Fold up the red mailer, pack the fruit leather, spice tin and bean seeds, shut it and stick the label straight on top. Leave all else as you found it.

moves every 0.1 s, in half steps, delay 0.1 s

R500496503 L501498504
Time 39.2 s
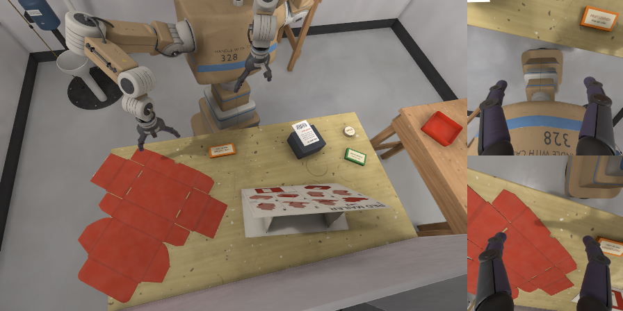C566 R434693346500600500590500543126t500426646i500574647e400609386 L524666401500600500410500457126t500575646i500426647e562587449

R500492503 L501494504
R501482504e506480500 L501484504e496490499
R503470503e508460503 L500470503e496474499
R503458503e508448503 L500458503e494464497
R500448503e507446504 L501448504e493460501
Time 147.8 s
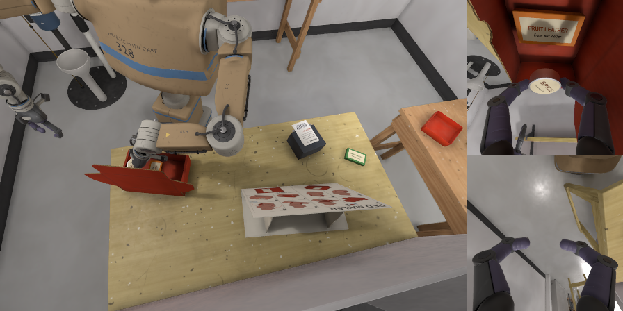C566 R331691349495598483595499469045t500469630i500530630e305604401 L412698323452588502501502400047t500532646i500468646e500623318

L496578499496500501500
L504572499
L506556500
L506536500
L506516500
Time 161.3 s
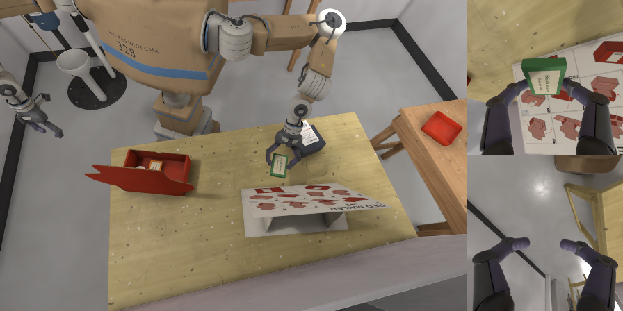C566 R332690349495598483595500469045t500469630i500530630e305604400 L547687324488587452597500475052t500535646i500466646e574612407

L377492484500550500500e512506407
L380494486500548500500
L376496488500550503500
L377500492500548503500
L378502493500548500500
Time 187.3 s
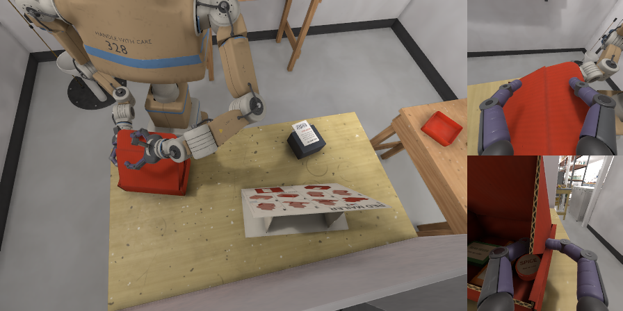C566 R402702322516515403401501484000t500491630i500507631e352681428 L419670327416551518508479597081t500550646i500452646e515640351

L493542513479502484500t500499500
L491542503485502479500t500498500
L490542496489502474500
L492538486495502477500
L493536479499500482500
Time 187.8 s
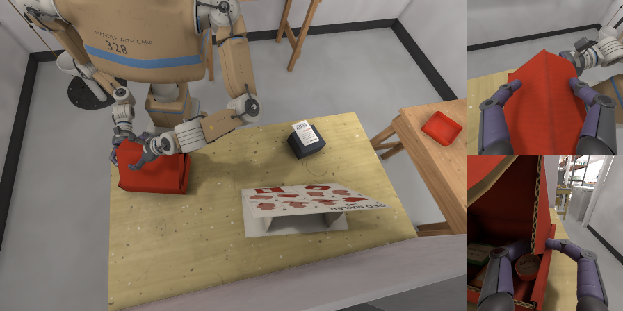C566 R402702322516515403401500484000t500492630i500507631e352681428 L418681328427567512508491599079t500548646i500452646e512641351

L495534475503500486500
L495528477504500487500
L497512494500498492500t500499501
L500490511494498497500
L503476523499498501500e523498503
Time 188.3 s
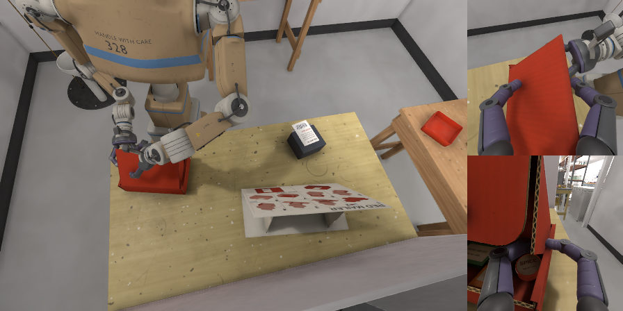C566 R402702322516515403401501484000t500492630i500507630e352681428 L417687324434574514508488599081t500550646i500452646e503637347

L503470523507498504500t500497501e523488500
L501470516520498506500e509484497
L500476506530498507500t500496500e493476490
L500484500528498506500e486476489
L500490497523498503500e483480491
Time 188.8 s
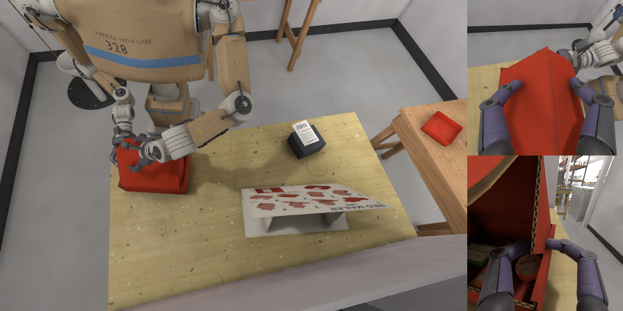C566 R402702322516515403401501484000t500492630i500507631e352681428 L417681328431568524507473596080t500549647i500452646e506634346

Lt500497500e487488493
Lt500498500
L500496503500500500500
hold
hold
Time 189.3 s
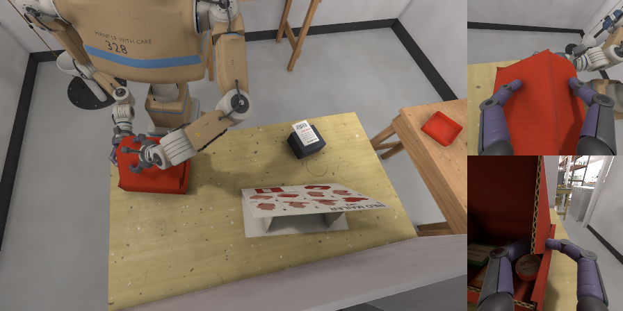C566 R402702322516515403401501484000t500492630i500507631e352681428 L417680327430566529507466594079t500548646i500452646e504631345

hold
Rt500506495i500493498 Lt500499499
R500502503t500501500i500499500
Rt500498500i500502500
R501500504t500496500i500504500
Rt500490500i500512500
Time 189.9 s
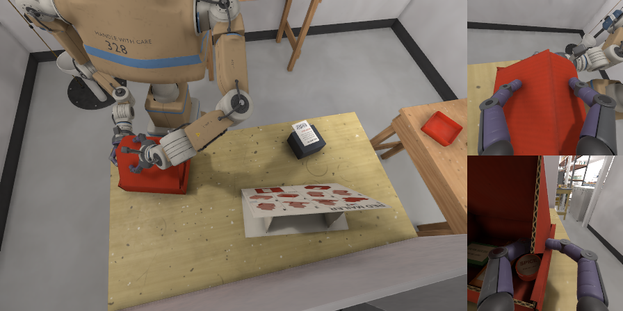C566 R402702322516516403401501484001t500490631i500507631e351681428 L417680327430566529507466594080t500548646i500452646e504631345

R500498506t500478500i500526499
R499496504t500478506i500543512
R501494504t500476513i500539514
R501494504t500481513i500519512 Lt500499501
R500494506t500487509
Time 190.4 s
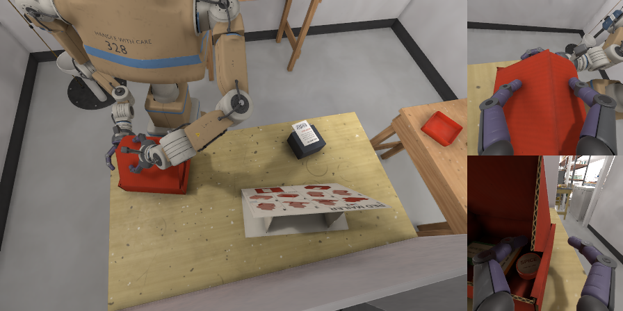C566 R402702323517516403401501483073t500460641i500550643e351681429 L417680327430566529507466594079t500548645i500452646e504631345

R497494514i500496503
R496492527 L500498503500500500500
R493490547i500498501
R485488559500498500500
R467486558501490501500
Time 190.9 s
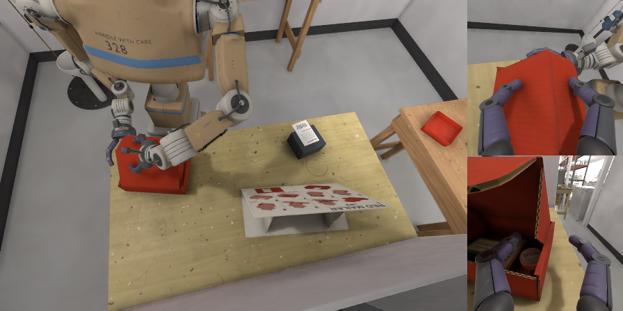C566 R401700330517516403401500483081t500451646i500549647e349681434 L417680327430566529507466594079t500548646i500452646e504631345

R447482546506480503500
R431482526510466507500 Lt500500499
R426484508511456514500e326434452 L499500501
R445488484508450526500e345424417 Lt500501500
R475496463507448535500
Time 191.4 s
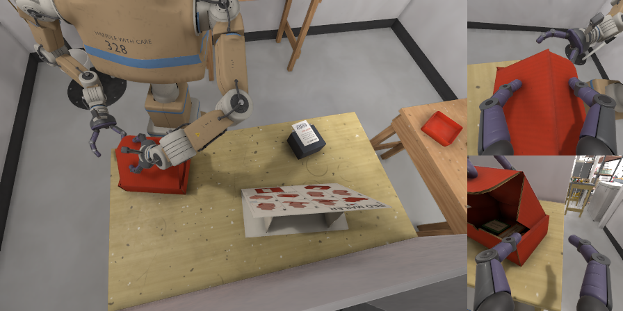C566 R386697338541526412410495456080t500451646i500548647e318670436 L417680327430566529507466594080t500548646i500452646e504631345

R490502450505446542500
R496504448504446547500
R496506448502446545500 Lt500499500
R498506449504446544500
R499508450503442542500
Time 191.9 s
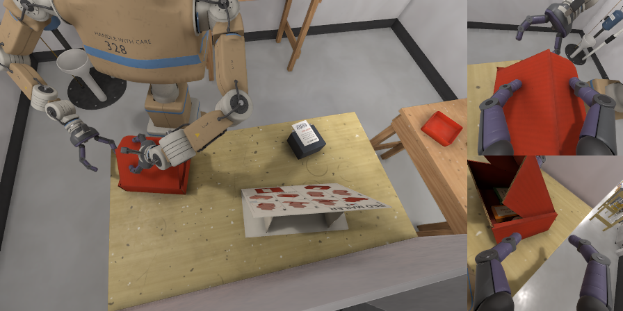C566 R384699326562549439448469421080t500451646i500548647e299655409 L417680327430566529507466594080t500549646i500452646e504631345

R499510453501440541500
R500512458501440535500
R503514460500438534500
R505516465500438534500 Lt500499500
R504516468501440533500
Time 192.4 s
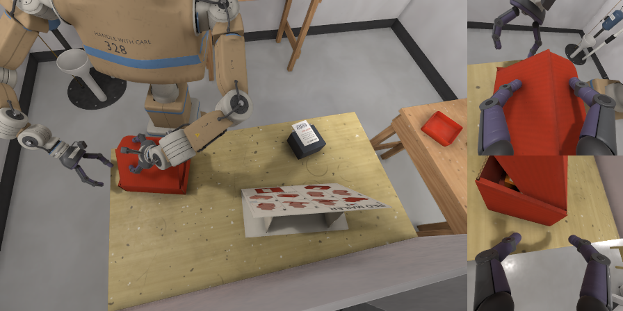C566 R383704315565571475509460409080t500451646i500548647e307645380 L417680327430566529507466594080t500549646i500452646e504631345

R504514470501444530500
R503512475500452525500
R502508482498466518500
R500502489498480513500
R500500497499490507500
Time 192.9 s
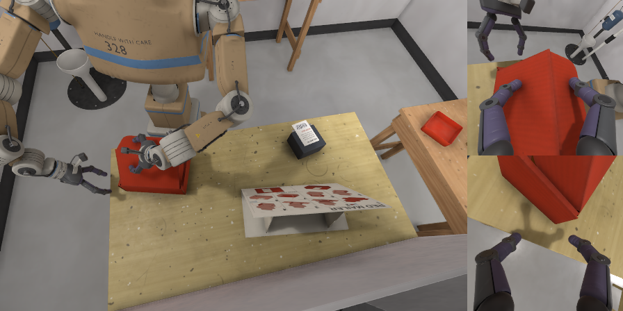C566 R383708308554584501553467422080t500451646i500548647e329633358 L417680327430566529507466594080t500549646i500452646e504631345

R500498503500498503500
hold
hold
R507498504
R514498503500498500500
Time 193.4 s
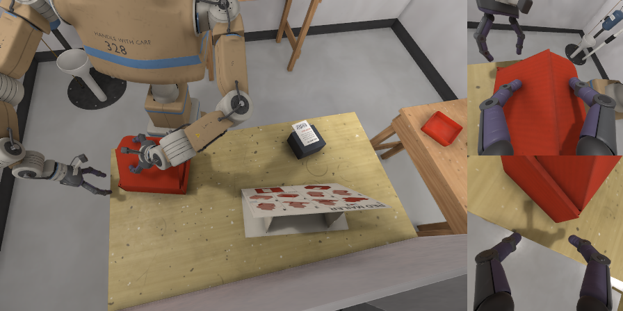C566 R383709308552585502556468423080t500451646i500548647e333631356 L417680327430566529507466594080t500549646i500452646e504631345

R527500499 L500496503500498500500t500498501
R537502497499498501500 L500496503500496500500
R550506499499496501500 L501498504
R552506499500496500500 L500498506499496501500
R545502506 L499500504497496500500t500499500
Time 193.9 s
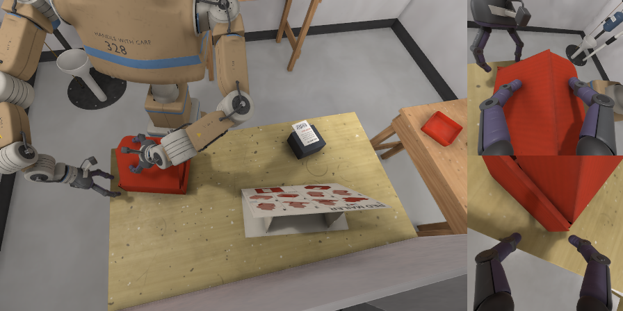C566 R392710306552585504558468425080t500451646i500548647e341631353 L417680327430566528505466594079t500548647i500452646e505632346

R534500514500498500500 L499502504494498500500
R518500524 L497506506492500497500t500499499
R507498527 L497508506487500496500
R500498523 L497514503483500494500
R498496516 L499520499480500494500
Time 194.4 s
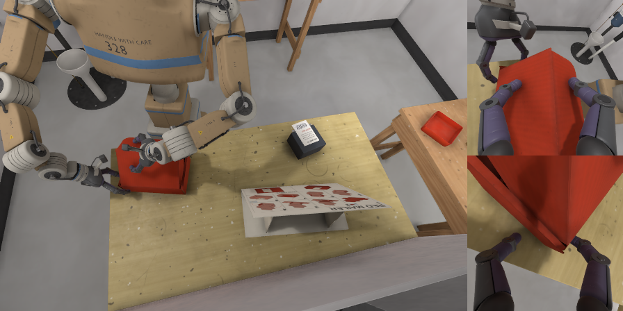C566 R399711309552585505559468426080t500451646i500548647e344633354 L417682328431569522504473596079t500548646i500452646e507633346

L500526497480500494500t500499500
R500496506 L499528496480500494500
L499528493483500497500
L499528493484500498500t500497501
L500526497482500501500
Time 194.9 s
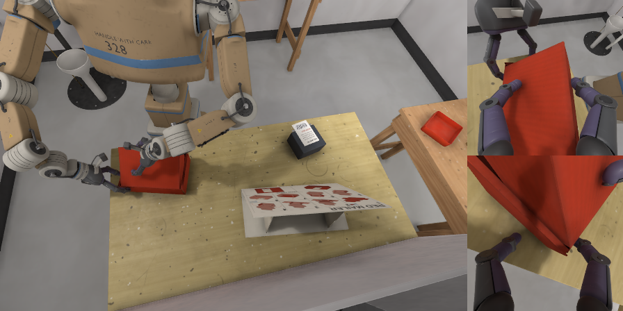C566 R398711310552585505559468426081t500451646i500548647e342633354 L417689326434574511504488599082t500551645i500452646e508636348

L500524503476500501500t500495501
L501522507475498500500t500493501
Ri500498500 L501518513475498500500t500492501
L501514516476500501500t500491500
Ri500497500 L501510518479500501500t500492500
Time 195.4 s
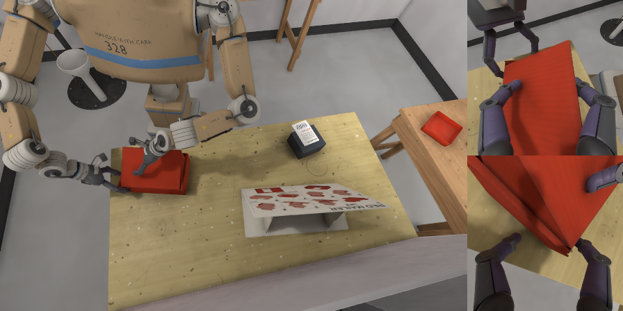C566 R398711310552585505559468425082t500451646i500550647e342633354 L417695327433574496504508600082t500551646i500452646e512642352

L501504521486498500500t500493500
L501496524492498497500t500494500
Ri500496500 L503492525499500496500
L501490530504500496500t500498500
L500498528509500497500t500504500
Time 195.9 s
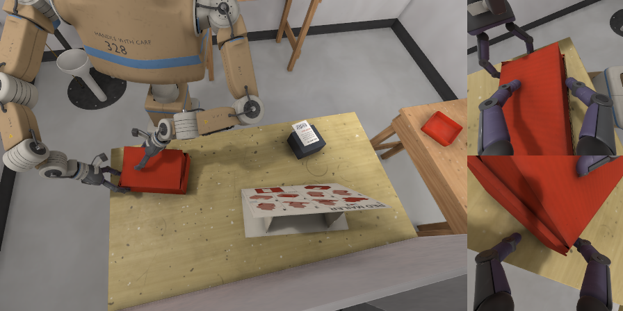C566 R398711310552585505559468426080t500451646i500547647e342633354 L417696333435575490503516599076t500543646i500450646e515645354

Ri500501500 L500508525514500497500t500505500i500503500
L501520521518500499500t500505500i500506501
L501526516518500499500i500507501e490500496
L501524510518502499500i500508501
L500516506516502499500i500509501
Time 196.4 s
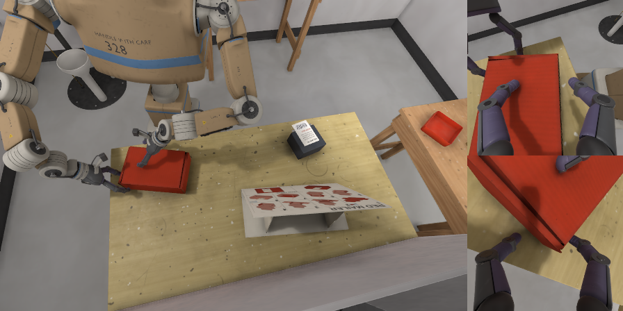C566 R398711310552585505559468426080t500451646i500547647e342634354 L417699338436577499503503600083t500548646i500448646e514646354

L500506503510500499500
L501504504i500507501
hold
L501504504503500500500
Li500507500
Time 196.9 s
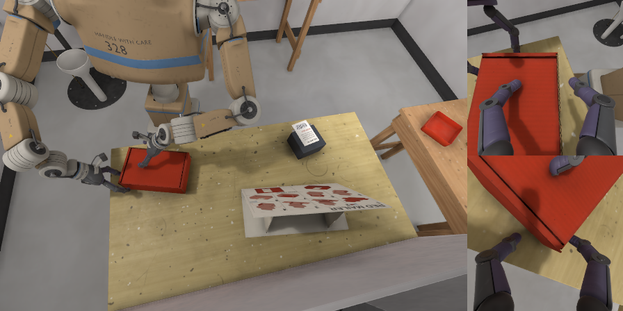C566 R398711310552585505559468426080t500451646i500547647e342634354 L417700337436577503503499600081t500548646i500451647e513645353

R499494504 Li500507500
R487482498500504500500 L506494506
R476464493500506500500 L514482506i500507500
R470438498 L521458502i500503500
R466418508500502500500e449458502 L525442500i500497500
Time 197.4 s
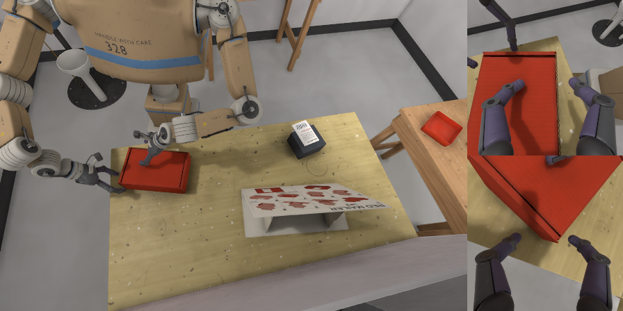C566 R395706309552585503557468424080t500451646i500547647e339632354 L419698338436577504503498600075t500548646i500457647e514645353

R466410511499500501500e445440504 L523448500i500495500
R463418511496498504500e452440505 L516464502
R450454504483492517500e459458510 L510480501i500497500
R435496500469486531500
R416510515466488542500
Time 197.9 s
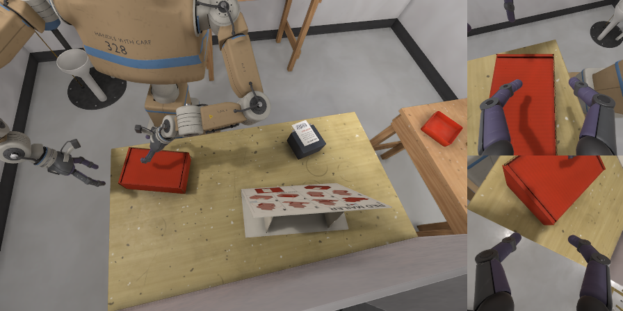C566 R383690310544590496562466429080t500451646i500548647e324620356 L424689337436577504503498600079t500549646i500453647e519639352

R404506539471494545500e445478529
R401500561481502538500e439464535
R406498578490512530500e440458539
R413498588497522517500e443460545
R420494593501528510500e440462553
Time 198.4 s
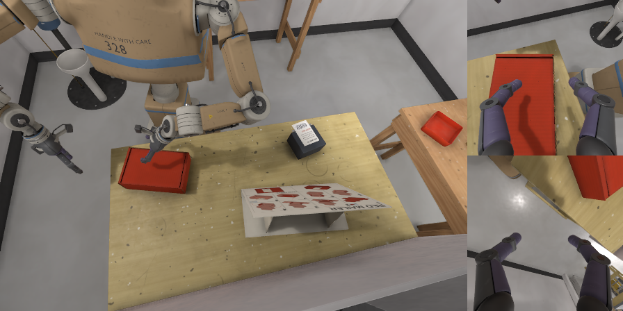C566 R358691323513597478571476433080t500451646i500548647e308613366 L423689337436577504503497600079t500548646i500452647e519639352

R426496598506534506500e447474555
R431496598510538504500e456474555 Le500500500
R443498587510534504500e470474541 Le497500500
R458496569510526507500e484476524
R478496541507516504500e499484507
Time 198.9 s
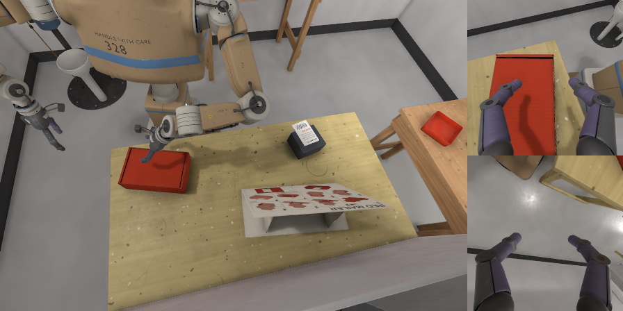C566 R339691347502598480549482415080t500451646i500548647e294605381 L423688338436577504503497600079t500548646i500452647e519639352

hold
hold
hold
hold
hold
L503498503
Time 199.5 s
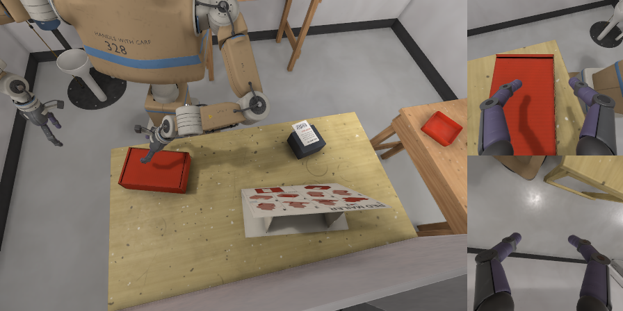C566 R337691350499598483545485412080t500451646i500548647e293603382 L423689337436577504503497600079t500548646i500452647e518639352

L506496503
hold
hold
hold
B499501505
B494502518
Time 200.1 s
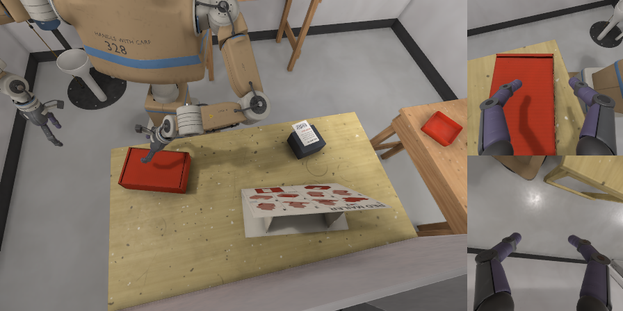C566 R337691350500598483545485412080t500451646i500548647e293603382 L424688338436577504503497600079t500548646i500452647e519639352

L503498503 B488504535
B483506550
B480507560
B480506561
B482506554
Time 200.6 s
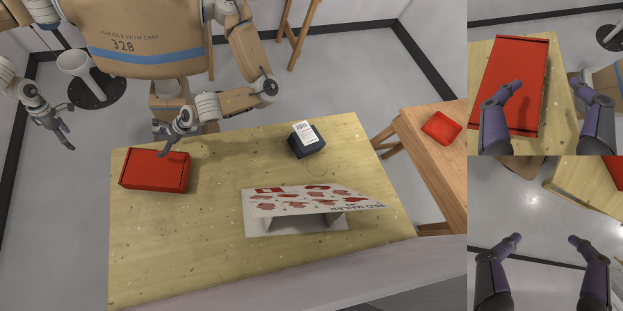C566 R351691345502598483557485419080t500451646i500548647e303603371 L438688345436577495490498599079t500548646i500452647e531639373

B487504540
B493502522
hold
hold
hold
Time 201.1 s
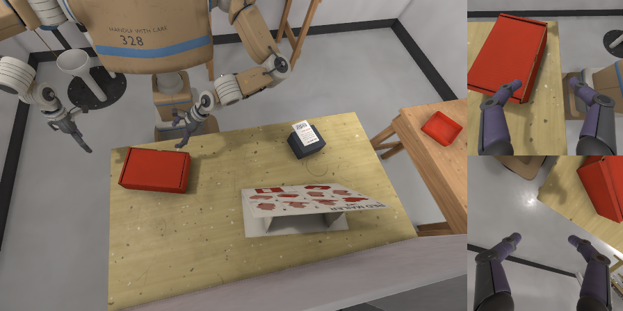C566 R363691342504599483566485427080t500451646i500548647e312603362 L450688353437577487477497597079t500548646i500452647e538639392

hold
hold
hold
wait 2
Lt500505501i500495501
Lt500513502i500486502
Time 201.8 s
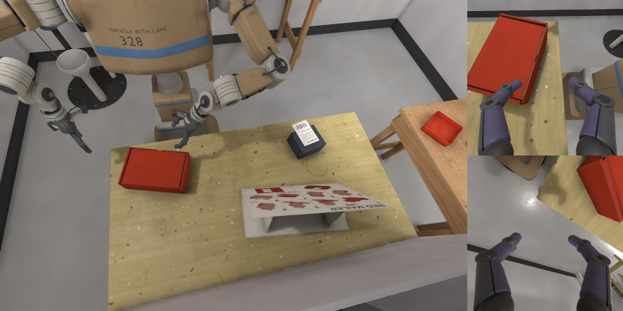C566 R363691342504598483566485426080t500451646i500548647e312603362 L450689353437577487477497597079t500548646i500452647e538639391

Lt500521501i500479501
Lt500519499i500479499
hold
Lt500506499
Lt500503499
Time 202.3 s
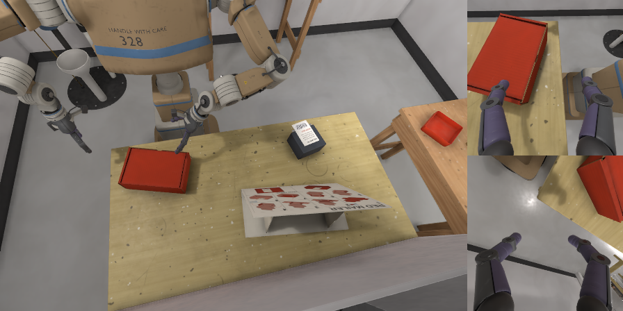C566 R363691342504598483566485426080t500451646i500548647e312603362 L450689353437577487477497597126t500572647i500427647e538639391

hold
L504498504t500493500i500507500
L517500506494500503500t500487500i500512500
L534504506490498507500t500488500i500511500
L561510510483498511500t500491499i500510499
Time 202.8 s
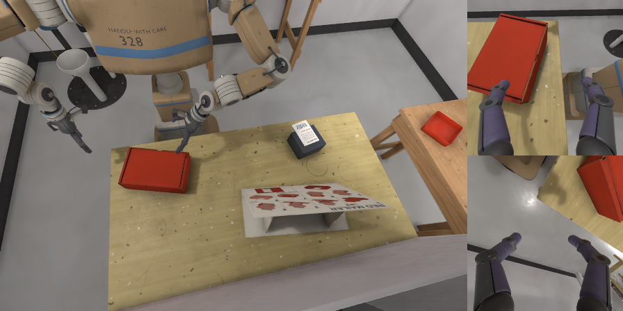C566 R363691342504598483566485426080t500451646i500548647e312603362 L451689353437576486477499597118t500568646i500433647e539640393

L582516515477496514500t500494500i500510500
L593518518474496514500t500495500i500511500
L593516521472494511500t500495500i500511500
L595516522470492510500t500494500i500511500
L593514521470492507500t500493500i500511500
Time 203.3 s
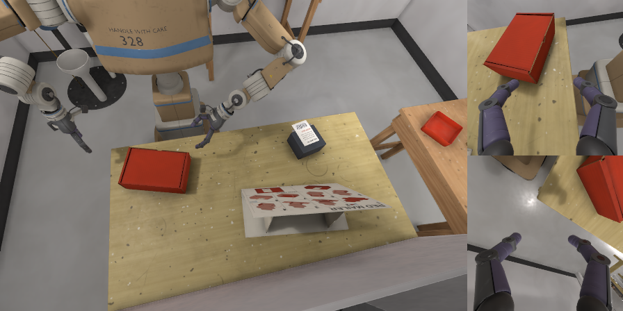C566 R363691342504598483566485426080t500451646i500548647e312603362 L471693356430565470473516595090t500556646i500449647e557643418

L595514522469492503500t500492500i500511500
L592512522469490500500t500492500i500512500
L592512525470490498500t500492500i500512500
L590512523470490496500t500492500i500512500
L590512523469490491500t500492500i500512500
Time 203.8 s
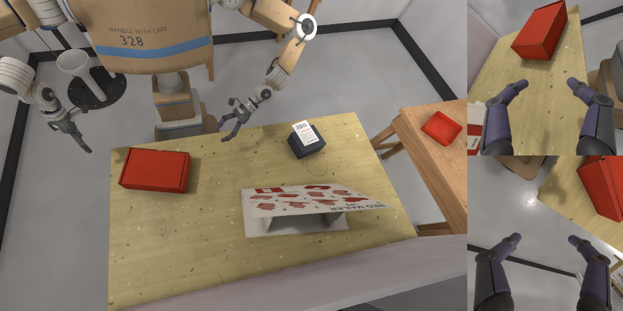C566 R363691342504598483566485426080t500451646i500548647e312603362 L497696361432552448466540585062t500544646i500465647e566635443

L592510525468490490500t500489500i500513500
L590508526468490490500t500488500i500506500
L589508528469488488500t500488500i500506500
L590508529469488486500t500488500
L587508529469488483500t500498499i500506498
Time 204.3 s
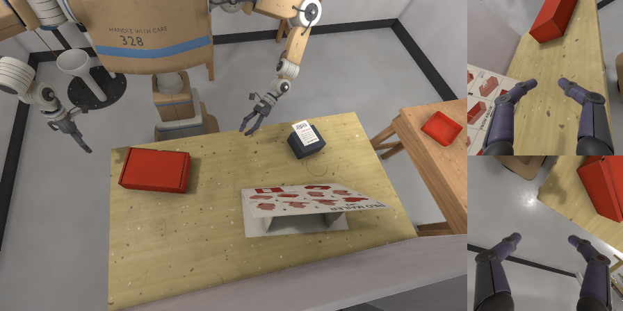C566 R363691342504598483566485426080t500451646i500548647e312603362 L522699366442540429464565567032t500528646i500479647e569627454

L589506530469486480500t500493497i500514495
L587504532469484480500t500497499i500504499
L589504533469482477500t500490498i500509497e490530510
L586504536469482477500t500487496i500514494
L583502536470480476500t500502501i500497501
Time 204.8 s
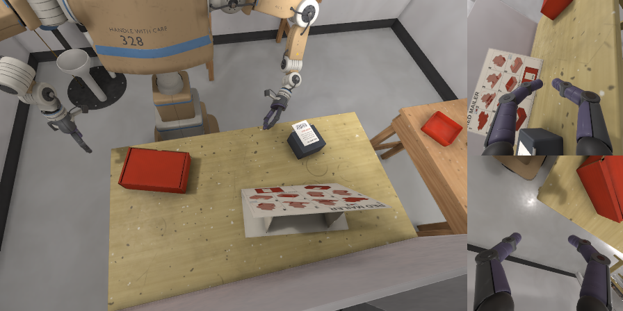C566 R363691342504598483566485426080t500451646i500548647e312603362 L547701374457528414472586542012t500518644i500489644e567630458

L582504540470476476500t500505503i500488504
L580506542472472477500i500486505
L577506544473468476500
L575508544476464476500e438580533
L569510544478464477500e428578529
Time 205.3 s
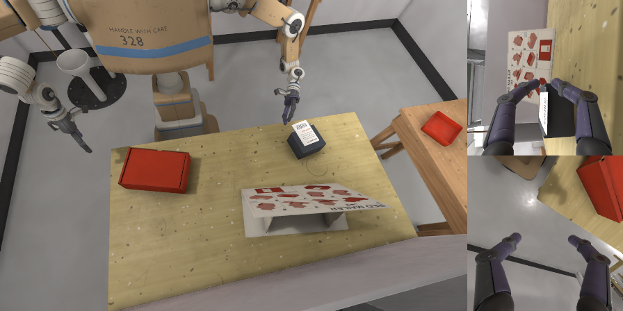C566 R363691342504598483566485426080t500451646i500548647e312603362 L569702385481512403488598514019t500518646i500483646e559646464

L553510537483470483500e439564515
L534508526490478490500e458548500
L517502511494488497500e477524497
L506498503497494500500
L500498500
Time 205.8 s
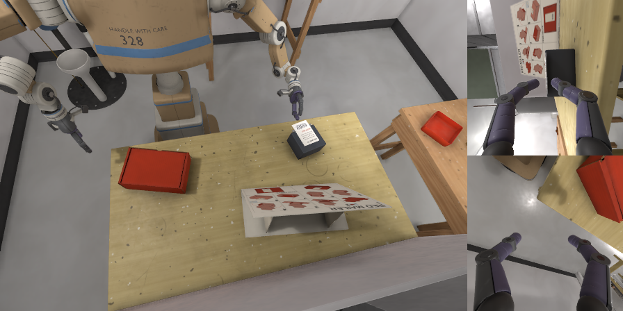C566 R363691342504598483566485426080t500451646i500548647e312603362 L582704393502501400500600501019t500519646i500482646e546659468

hold
Lt500499500i500501500
L500498497t500494498i500508497
L499498493t500499500i500502500
L499498484t500493498i500509497
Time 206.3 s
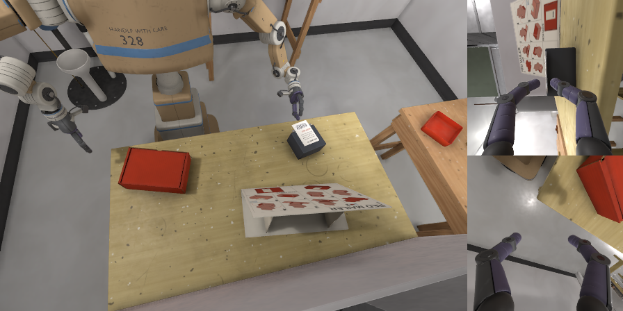C566 R363691342504598483566485426080t500451646i500548647e312603362 L582705392504500400500600500013t500515645i500486645e546659468

L500496477t500500501i500499501
L500496472t500501501i500498501
L499496467
L499498470i500497501
L500498475
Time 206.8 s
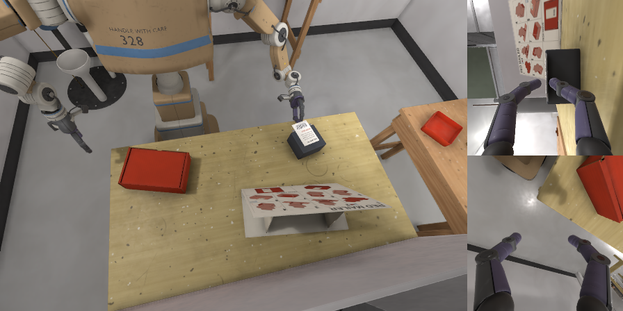C566 R363691342504598483566485426080t500451646i500548647e312603362 L582704385504500400500600500013t500515646i500486646e548659465

L502498484
L500496492
hold
hold
hold
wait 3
